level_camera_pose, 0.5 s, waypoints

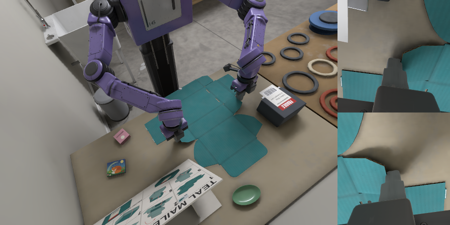R -65 627 283, -1 100 -1, -85 -1 -52, 0. L 232 627 466, 1 100 0, -85 1 -53, 0. Base. Camera 653, -13 83 55, 99 15 0
R484657321499600499415499448000 L558657367501600500415501447000 B500500500

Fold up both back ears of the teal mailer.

R490650325499600500415500448000 L552649363500600500415500447000
